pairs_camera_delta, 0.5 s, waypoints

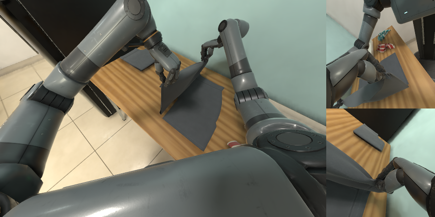R 266 -322 706, 0 53 85, -62 -66 42, 0, tips 16 35 124, 24 51 125, 6 52 126, -13 48 121. L 12 -103 433, 0 53 85, -87 -42 27, 0, tips 15 -37 124, 24 -50 125, 6 -51 125, -13 -48 121. Base. Head -12 58. Camera 1388, 0 -53 -85

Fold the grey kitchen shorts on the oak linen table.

R: position x=+3 y=+4 z=+0 grip=-1 thumb thumb_x=+7 thumb_y=+43 thumb_z=-23 index index_x=-2 index_y=-26 index_z=-14 middle middle_x=+0 middle_y=-15 middle_z=-8 ring ring_x=+0 ring_y=+0 ring_z=-1 | L: position x=+4 y=+7 z=+3 thumb thumb_x=+8 thumb_y=-42 thumb_z=-23 index index_x=-2 index_y=+25 index_z=-13 middle middle_x=+0 middle_y=+13 middle_z=-7 ring ring_x=+0 ring_y=-1 ring_z=+0 | base forward=+0 left=+0 turn_left=+0.0
